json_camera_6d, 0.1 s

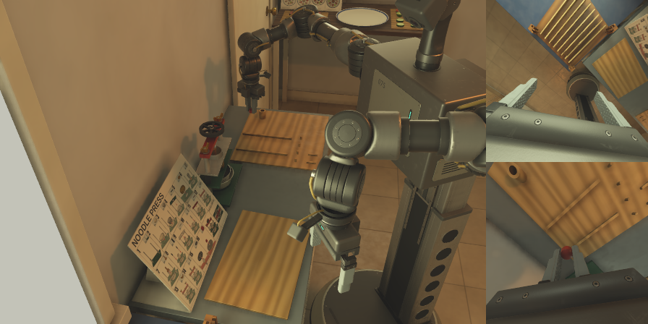R 36 -223 1893, 3 79 61, 76 38 -53, 21. L 168 195 875, 4 79 61, -31 -57 76, 110. Base. Camera 1168, -4 -79 -61
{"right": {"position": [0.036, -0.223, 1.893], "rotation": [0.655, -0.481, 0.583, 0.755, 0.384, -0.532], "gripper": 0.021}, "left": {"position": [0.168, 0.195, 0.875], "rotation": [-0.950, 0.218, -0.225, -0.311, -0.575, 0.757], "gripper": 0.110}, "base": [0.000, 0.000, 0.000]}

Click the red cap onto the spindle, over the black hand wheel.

{"right": {"position": [0.016, -0.211, 1.837], "rotation": [0.654, -0.481, 0.583, 0.755, 0.380, -0.534], "gripper": 0.000}, "left": {"position": [0.168, 0.195, 0.875], "rotation": [-0.950, 0.219, -0.225, -0.311, -0.575, 0.756], "gripper": 0.110}, "base": [0.000, 0.000, 0.000]}
